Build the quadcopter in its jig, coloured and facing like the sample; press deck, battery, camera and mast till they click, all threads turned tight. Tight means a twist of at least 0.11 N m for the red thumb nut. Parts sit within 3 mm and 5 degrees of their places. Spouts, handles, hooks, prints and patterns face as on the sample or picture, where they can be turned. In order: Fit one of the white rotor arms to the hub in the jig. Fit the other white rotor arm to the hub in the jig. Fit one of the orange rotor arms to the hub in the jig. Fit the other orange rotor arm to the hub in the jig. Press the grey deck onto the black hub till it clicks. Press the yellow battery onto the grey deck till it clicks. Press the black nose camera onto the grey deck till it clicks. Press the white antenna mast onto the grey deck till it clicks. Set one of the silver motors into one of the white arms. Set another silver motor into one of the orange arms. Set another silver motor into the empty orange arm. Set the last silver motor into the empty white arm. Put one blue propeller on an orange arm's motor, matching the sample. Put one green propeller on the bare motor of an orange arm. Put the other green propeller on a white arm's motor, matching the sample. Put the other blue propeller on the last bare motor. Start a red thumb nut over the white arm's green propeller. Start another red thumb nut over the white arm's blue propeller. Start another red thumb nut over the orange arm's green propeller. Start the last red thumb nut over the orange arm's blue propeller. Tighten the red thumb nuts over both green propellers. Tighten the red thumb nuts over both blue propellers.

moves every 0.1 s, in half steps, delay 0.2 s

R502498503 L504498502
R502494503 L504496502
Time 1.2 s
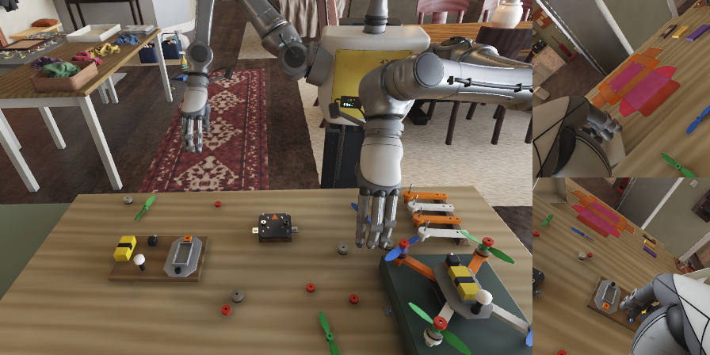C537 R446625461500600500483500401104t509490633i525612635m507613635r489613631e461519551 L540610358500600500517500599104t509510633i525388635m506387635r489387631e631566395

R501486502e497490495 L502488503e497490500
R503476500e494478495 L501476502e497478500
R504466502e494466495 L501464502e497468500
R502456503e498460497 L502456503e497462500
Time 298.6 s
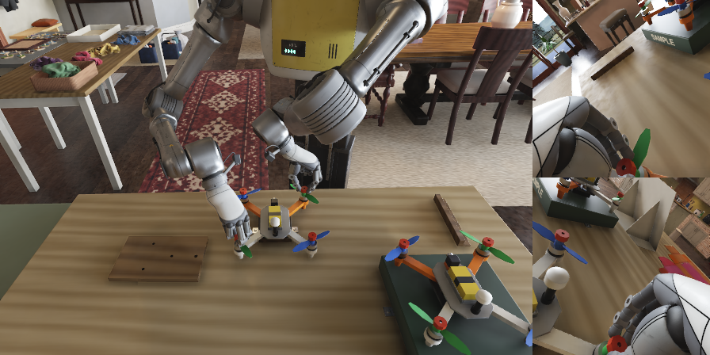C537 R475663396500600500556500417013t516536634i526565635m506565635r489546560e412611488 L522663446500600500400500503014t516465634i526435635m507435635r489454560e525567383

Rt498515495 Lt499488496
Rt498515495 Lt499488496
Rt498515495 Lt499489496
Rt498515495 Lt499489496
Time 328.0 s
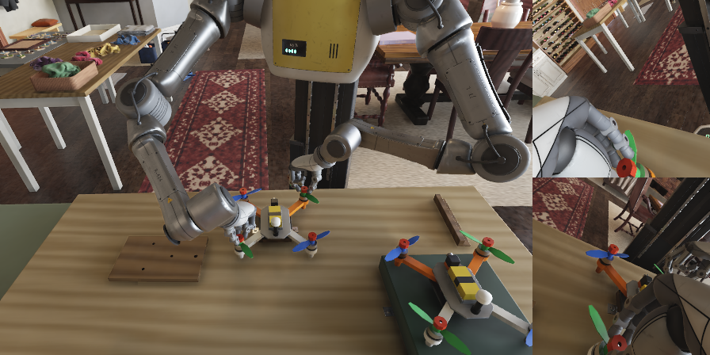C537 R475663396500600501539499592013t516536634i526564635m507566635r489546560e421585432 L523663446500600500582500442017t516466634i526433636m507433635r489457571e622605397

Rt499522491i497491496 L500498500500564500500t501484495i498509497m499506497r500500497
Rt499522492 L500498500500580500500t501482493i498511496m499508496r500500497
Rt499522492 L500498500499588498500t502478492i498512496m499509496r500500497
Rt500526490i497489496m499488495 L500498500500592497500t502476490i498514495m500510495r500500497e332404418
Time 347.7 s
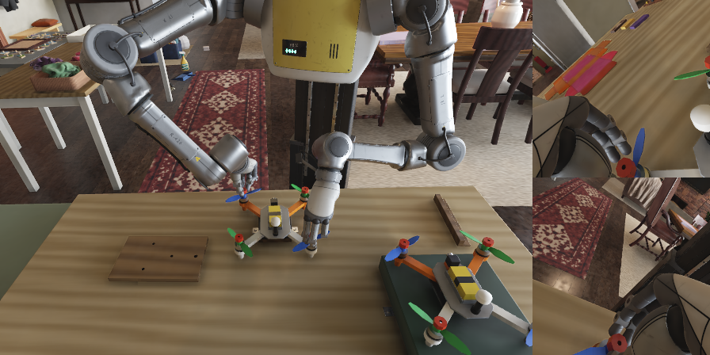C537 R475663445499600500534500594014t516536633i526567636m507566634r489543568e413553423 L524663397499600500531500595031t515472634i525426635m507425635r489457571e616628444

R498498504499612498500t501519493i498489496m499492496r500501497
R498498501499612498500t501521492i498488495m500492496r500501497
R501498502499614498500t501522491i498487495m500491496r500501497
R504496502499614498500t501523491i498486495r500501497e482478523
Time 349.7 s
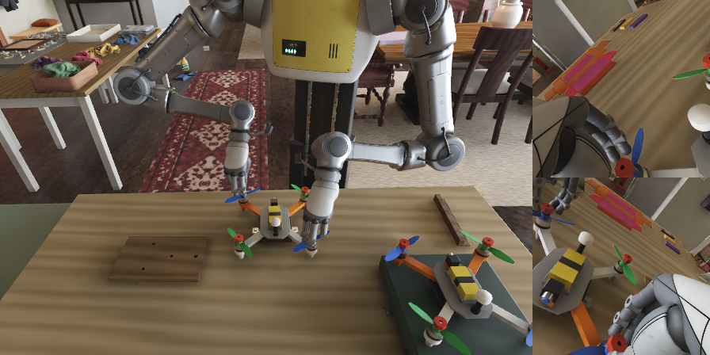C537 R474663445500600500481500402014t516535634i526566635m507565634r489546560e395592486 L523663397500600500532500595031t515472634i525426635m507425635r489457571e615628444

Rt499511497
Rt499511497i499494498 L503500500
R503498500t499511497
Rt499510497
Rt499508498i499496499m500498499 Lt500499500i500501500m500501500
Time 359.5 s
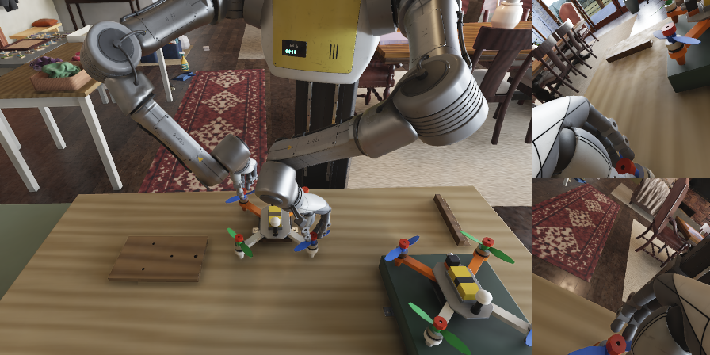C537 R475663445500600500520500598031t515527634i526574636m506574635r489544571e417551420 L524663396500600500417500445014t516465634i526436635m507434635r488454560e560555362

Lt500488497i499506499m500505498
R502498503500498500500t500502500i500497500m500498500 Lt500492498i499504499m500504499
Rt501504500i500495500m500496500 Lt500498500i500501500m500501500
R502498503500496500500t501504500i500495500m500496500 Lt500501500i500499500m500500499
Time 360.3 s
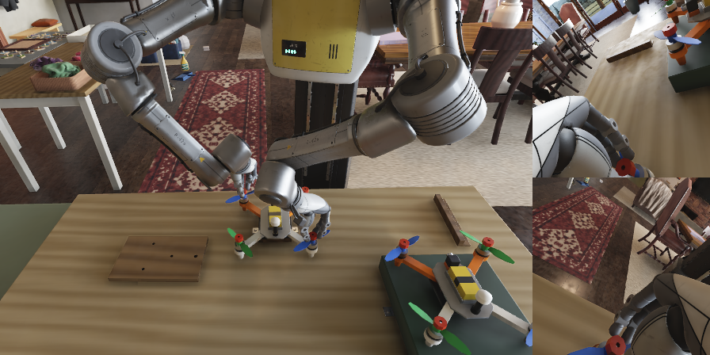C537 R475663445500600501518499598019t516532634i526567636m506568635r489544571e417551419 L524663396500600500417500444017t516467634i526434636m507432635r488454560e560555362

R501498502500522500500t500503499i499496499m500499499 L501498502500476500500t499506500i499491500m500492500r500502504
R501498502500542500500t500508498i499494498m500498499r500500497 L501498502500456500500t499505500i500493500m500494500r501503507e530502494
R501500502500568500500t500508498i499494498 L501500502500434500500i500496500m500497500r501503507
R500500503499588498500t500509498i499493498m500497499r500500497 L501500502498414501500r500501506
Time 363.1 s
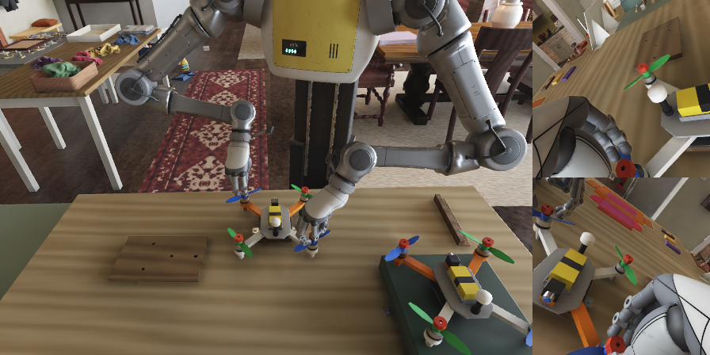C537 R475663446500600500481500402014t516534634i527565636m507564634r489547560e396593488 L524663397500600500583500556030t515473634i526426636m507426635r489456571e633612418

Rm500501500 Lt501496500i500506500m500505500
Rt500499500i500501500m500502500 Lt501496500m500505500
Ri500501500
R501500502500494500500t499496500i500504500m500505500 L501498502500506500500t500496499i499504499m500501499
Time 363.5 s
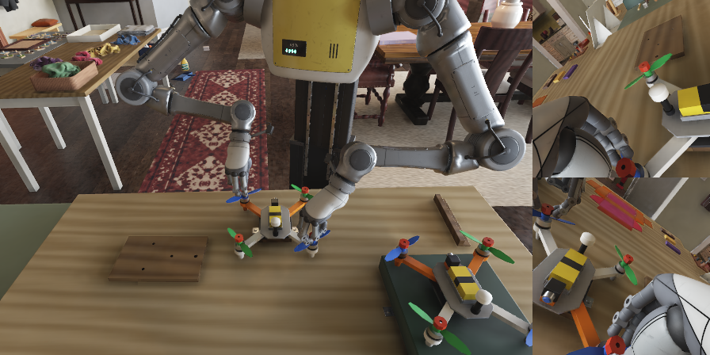C537 R475663446500600500481500402017t516533634i527566636m507565634r489547560e396593488 L524663397500600500582500557018t516467634i526433636m507432635r489456571e633612419

R501500502500476500500t499493499i499509499m500508500r500498504 L501498502500522500500t501491497i499506498m500503498r500500497
R501498502500456500500t499495500i499507500r500497507e469448477 L501498502500544500500t501487495i499508497m500505497
R501498502500432500500t500498500m500504501r500497507 L500498500500568500500t501487496m500506498r500500497
R500498500500412500500r500499506e456402455 L500498500500588500500t501485495i499508497m500507497r500500497
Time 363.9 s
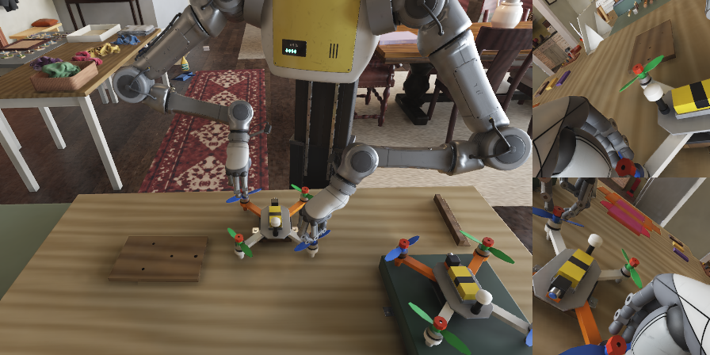C537 R475663446500600500498500400030t515527634i526573635m507573634r489545564e393588486 L524663397500600499590500543015t516465633i526435635m507434634r489456569e635607412

R500496500500402500500r500500504 L498498501503598500500t501483494i498509497r500500497
R498496501502398499500r500500503e474398432 L500498500503602500500t501481494m499507497r500500497
R498498504502400499500 L500496500503600500500t501481494r500499497e410360358
R498498504502400499500 L501496502502600499500t501481494i498509497r500499497e373358372
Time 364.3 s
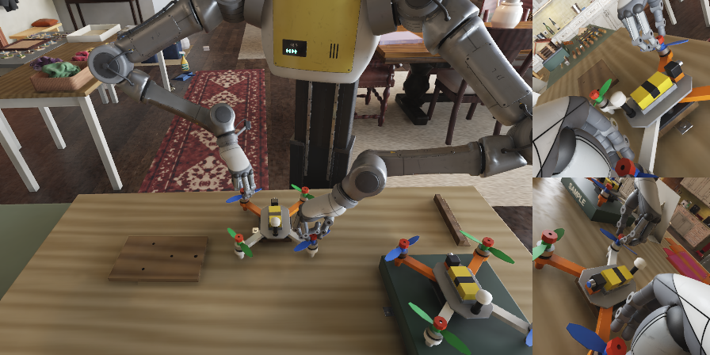C537 R476663445499600499562500422031t515527634i526574636m507574635r489544570e385568474 L524663397500600499597500474013t516465633i526436635m507435634r489456565e629583383

R498496501502402499500 L501496502503596498500t501482494i498510497r500499497e352368394
R498496501503404500500 L500498497500594497500t501481494
R498498501504402502500 L500496500500598497500t501482494r500499498
R501498502503396500500 L501496504502606496500t501482494
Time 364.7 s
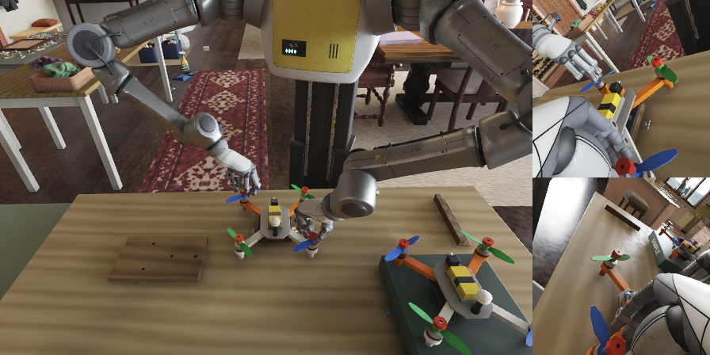C537 R475663446500600498598500483031t515527634i526574636m507574635r489544571e388554455 L524663396499600498556499417013t516464633i525435635m506435634r489455561e603558362

R504496499503392500500 L501498504503610498500t500482494r500499499
R504496499504390502500e575486401 L501498504500610497500t500483494e391508498
R503498500502390503500e564510428 L501498504500610497500t500483494
R498500501502392503500e556536451 L501498504500608497500t500484495
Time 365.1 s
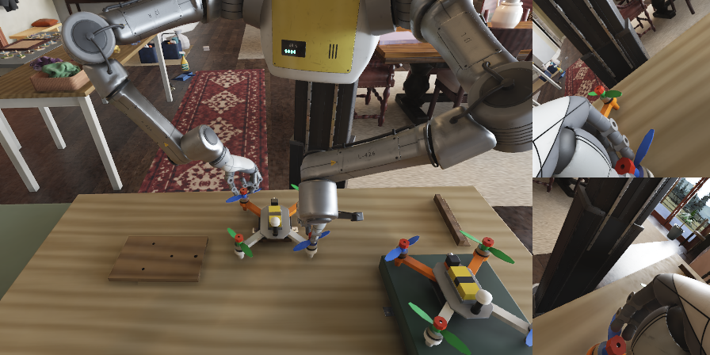C537 R475663446501600499582500558031t515527634i526574636m507574635r489544571e402547432 L524663396499600499480499402013t516464633i525435635m506435634r489454560e582558359

R498498501502406503500e553532458 L499496506499594498500t500484495m500506498
R502498499500424503500 L500498503498576497500t500484495
R504498499500450503500 L501498502498550497500t500484495
L501498502499522498500t499485495i499509497
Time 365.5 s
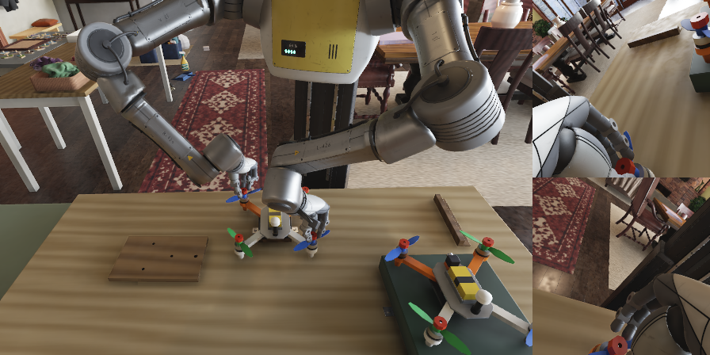C537 R475663446501600499526500597031t515527634i526574636m507574635r489544571e414552422 L524663397500600500422500437013t516464634i525435635m506435634r489454560e564557361

R503498500501496502500 L502498503500506500500t499485495
Lt499486495m501505498
L500498503t499486496
Lt499487496i498508497
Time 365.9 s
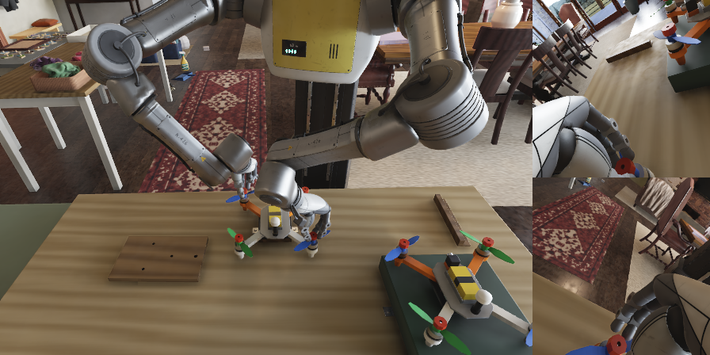C537 R475663445500600500517500599031t515527634i526574636m507574635r489544571e417552420 L524663397500600500417500445013t516464634i526436635m506435635r489454560e561557362

Lt499487496
R502500503 Lt499487496
L500498503t499487496
Lt499486495
Lt499486495
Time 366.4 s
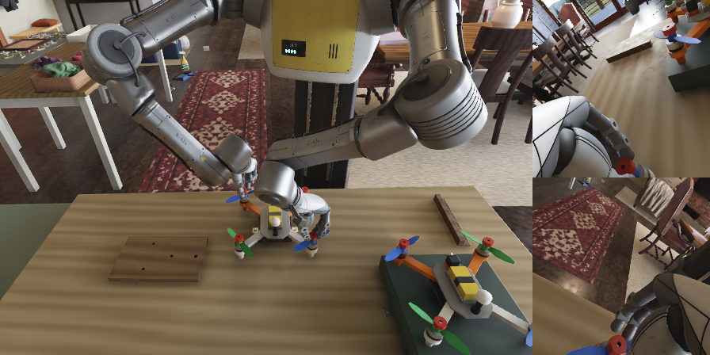C537 R475663446500600500517500599031t515527634i526574636m507574635r489544571e417552420 L524663397500600500417500445014t516465634i526436635m507434635r489454560e561557362

Lt499486495
Rt500502500i500496500m500498500 Lt499490497i499506498m500504498
R501498504500496500500t501504500i500494500m500495500 Lt500497499i500502499m500501499
R501498504500494500500t501504500i500493500m500495500 Lt500501500i500499500m500499500
Rt501504500i500494499m500495500
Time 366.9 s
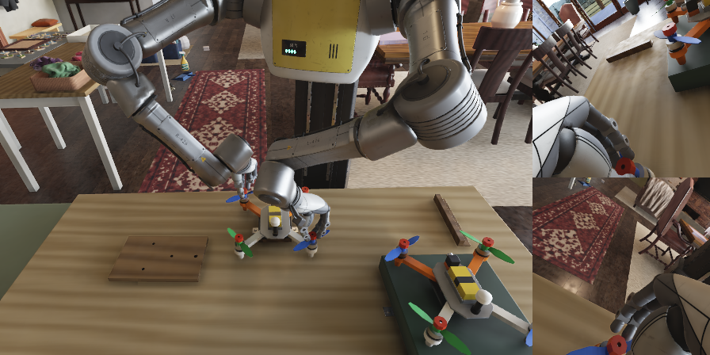C537 R475663446500600500516500599027t515529634i526571636m507572635r489544571e417552420 L523663397500600500417500445014t516465633i526435635m507434635r489454560e561557362

Rt501503501m500495500 Lt500501500i499499500m500499500
Rt500503500i500498500 Lt500501500m500499500
R501500502500506500500i499500500m500499500 L501498502500494500500t499503500i500497500m500497500
R501500502500524500500t501508497i499497499m500496498r500500499 L501498502500478500500t499506500i500492500m500493500r500501504
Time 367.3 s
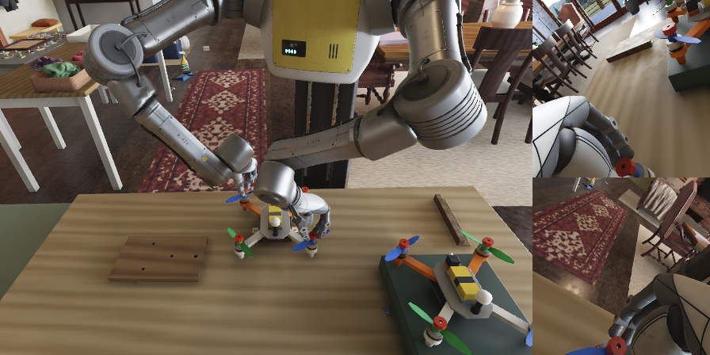C537 R475663446500600500514500599017t516533635i526566635m507566636r489544571e417552419 L524663397500600500417500445018t516467634i526433635m507432635r489454560e561557362

R501500502500546500500t501514496i499493498m499493497r500500497 L501498502500458500500i500491499m500492500r500501506e530502494
R501498502500572500500t501515495i499492497m499492496 L501498502500434500500r500501507
R500498503499594498500t501516495i499491497m499491496r500500497 L503498500498414501500t500501501i500498500m500499501r500501506
R500498503499608498500t501518494i498491497m500491496r500500497 L504498502500402503500i500501501r500501505e595504492
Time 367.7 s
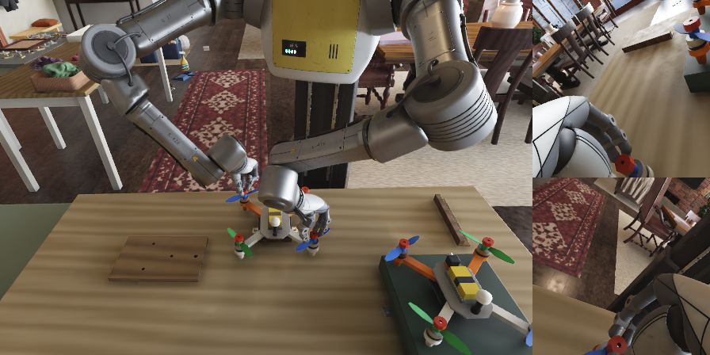C537 R475663446500600501546500589014t516535634i526565635m506565635r489544568e408553427 L523663397500600500437500422032t515472634i526424635m507424635r489455566e568557361

R500498503500616500500t501518494r500500497 L504498502501394502500m500502500r500501503
R501498502500618500500t501519494i498490497m500491496r500501497 L504498502501392502500i500502500r500501502e602502502
R502498503497616500500t501519494r500501497 L504500499500392503500
R504498502497614500500t501518494r500501497 L506500498500396503500e592492509
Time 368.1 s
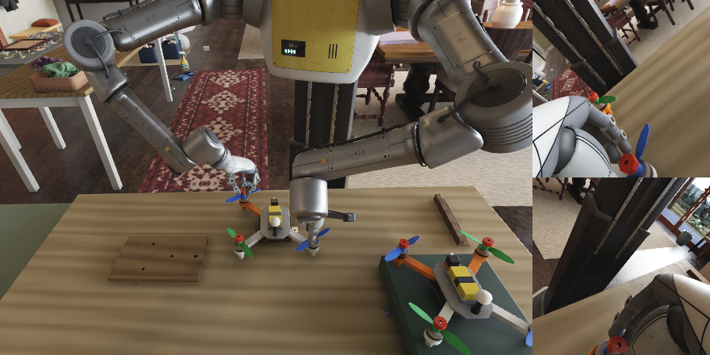C537 R475663446499600501597500526013t516535634i526564635m507565635r489544565e393553447 L524663397501600499508499400031t515473635i526425636m507426635r489456571e588558360

R506496501498610497500t500516495i498491497m500492497r500501497e486512529 L506500501501400502500e608528529
R503498500499606498500t500515495i498492497e467554589 L501498504501404504500e641588565
R501500504498602501500t500514496i498493498m500493498r500501498e464586633 L501498509501408504500e645622596
R499500506497604502500t500514496i499494498m499494498r500501499 L504498509498406504500e627634621
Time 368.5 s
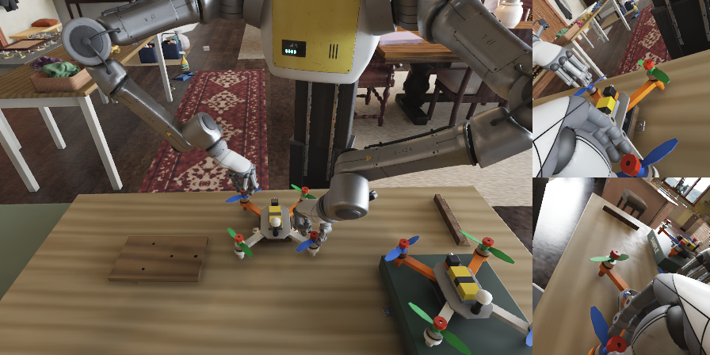C537 R475663445501600502585500447013t516534634i526564635m507564635r489545561e388555456 L524663396501600500574499433031t515472635i526426635m507426635r489457571e612565366

R499500506497610502500t500513496i499495498m499495498 L503500505497398502500e602644646
R501500502497604502500t500511497 L503500500497392502500
R500500500498586501500t499509497 L503502498497390502500
R500498503498556501500t499510498 L502500499496402501500
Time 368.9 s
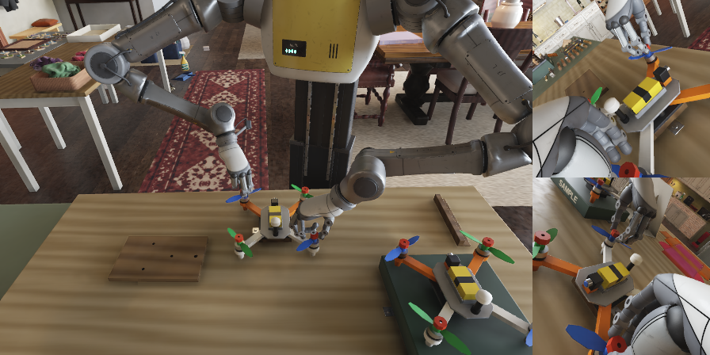C537 R475663446501600501523501403014t516535634i526564635m506565635r489546560e389577476 L524663397501600501600499500031t515473635i526426635m507426635r489457571e634594395

R500498503497526502500t499511497 L501500502496420501500
R501500502t499512496 L501500502496446501500
Rt499507498i499496499m500496499
Rt498506498 L500500500497494500500
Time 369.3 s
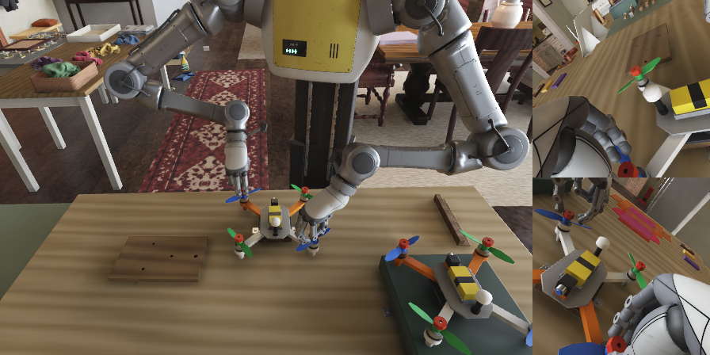C537 R475663446500600500497500400014t516535634i526564635m506565635r489546560e392586481 L524663397500600501583500556031t515473635i526426635m507426635r489457571e633614422

Rt498507498m500496498
Rt498508498 L501498502
Rt499506498i500497499m500497498 Lt500497500i500501500m500501500
Rt500502500i500499500m500499500 L505498507500494500500t501494500i500505500m500505500
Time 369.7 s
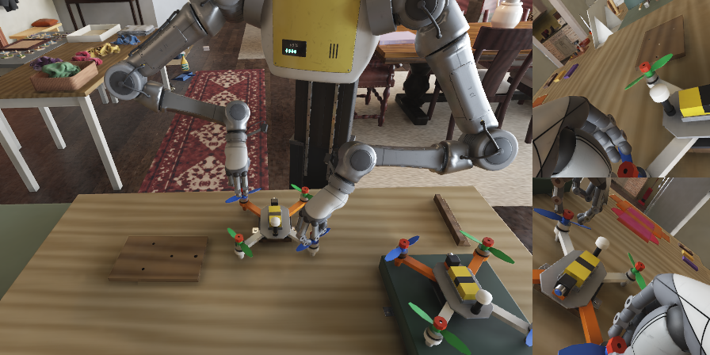C537 R475663446500600500498500400015t516534634i525564635m506565635r489546560e392586481 L524663397500600500582500558031t515473635i526426635m507426635r489457571e632615423

Rt500499500i500501500m500500501 L507498507500490500500
Rm500501501 L506498505t501494500i500505500m500505500
Rt500499500i500501500m500501500 Li500505500m500505500
R500500500500498500500i500501500m500502500 L501500502t500497499i500501500m500501500
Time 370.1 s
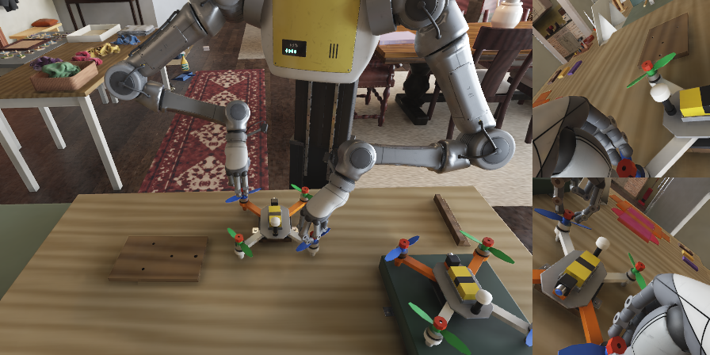C537 R475663446500600500498500400017t516533634i526565635m506566636r489546560e392586481 L525663398500600500579500561021t516467635i526430635m507430635r489457571e632616425

R500500500500496500500t500497500i500504500m500504500 L501500502500504500500t501490497i499504499m499504499r500500498
R501498502500482500500t499494500i500508500m500509500r500499503e490476485 L501500502500518500500t502483494i498506498m499506497r500500497
R501498502500462500500r500499506 L501498502500536500500t501483494i498507497m499508496r500500497
R500498503500438500500t500497500m500504499r500499506 L500498500500560500500t501484494i499508497r500500497
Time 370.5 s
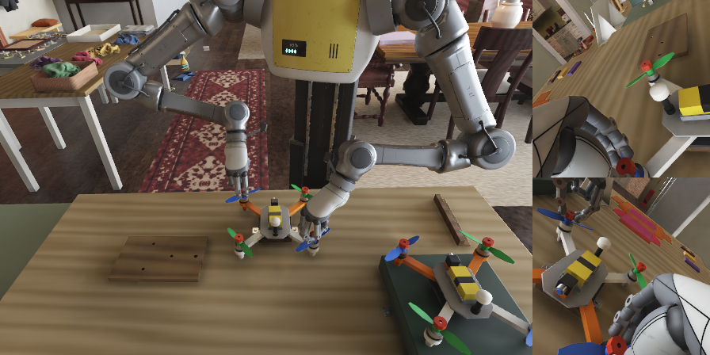C537 R475663446500600500504500400024t515530634i526570635m506570636r489546561e391584480 L525663398500600500582500557015t516463634i525433635m506433635r489457570e633614423

R500498503500416500500r500499506e469420480 L498498501500582500500t501483494i499510497m500509496r500500497
R498498501500402500500r500499505e474406452 L498498501502596499500t501481494r500500497
R498498501502396499500r500499504 L500498503503602500500t501481494r500500497
R498498501502394499500e501414414 L500498500503604500500t501480493m500508497r500499497
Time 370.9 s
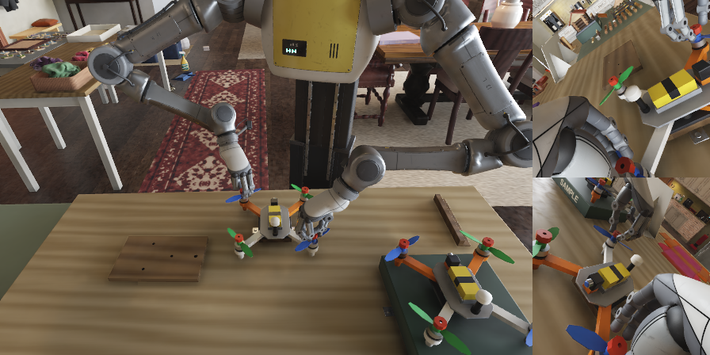C537 R475663446499600499558500418031t515527634i526574635m506574635r489544569e386568473 L525663398501600498600499504013t516463634i525435635m506434634r489457566e635597399

R498496501502394499500 L500498500504604499500t501480493i499507498r500499497
R497498502503394500500 L500496500503602498500t501480493
R497498502503396500500 L499498498500600497500t501481494m500507498r500499498e347382404
R498498501503396500500 L500498500500600497500t500482494
